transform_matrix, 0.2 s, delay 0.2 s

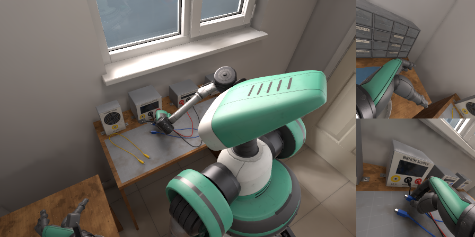R 587 -35 806, 35 0 -94, 69 -67 26, 2, tips 15 37 124, 22 55 126, 3 54 126, -13 48 122, -28 49 109. L 346 484 1005, 80 -38 -46, -41 -91 5, 96, tips 15 12 123, 21 -106 124, 4 -106 125, -13 -107 122, -28 -104 102. Base. Camera -48 397 1648, 51 -47 -73, -67 -75 2
right matrix: 0.630 0.693 0.351 0.587 0.741 -0.671 -0.004 -0.035 0.232 0.263 -0.937 0.806; gripper: 0.002; thumb: 0.015 0.037 0.124; index: 0.022 0.055 0.126; middle: 0.003 0.054 0.126; ring: -0.013 0.048 0.122; little: -0.028 0.049 0.109
left matrix: 0.437 -0.408 0.801 0.346 -0.146 -0.911 -0.385 0.484 0.887 0.051 -0.458 1.005; gripper: 0.096; thumb: 0.015 0.012 0.123; index: 0.021 -0.106 0.124; middle: 0.004 -0.106 0.125; ring: -0.013 -0.107 0.122; little: -0.028 -0.104 0.102
base: 0.000 0.000 0.000

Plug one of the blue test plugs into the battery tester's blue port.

right matrix: 0.724 0.628 0.285 0.573 0.604 -0.777 0.177 -0.070 0.333 0.044 -0.942 0.835; gripper: 0.000; thumb: 0.018 0.064 0.112; index: 0.020 0.038 0.119; middle: 0.005 0.044 0.121; ring: -0.013 0.047 0.121; little: -0.028 0.050 0.109
left matrix: 0.438 -0.408 0.801 0.346 -0.147 -0.912 -0.384 0.484 0.887 0.051 -0.459 1.005
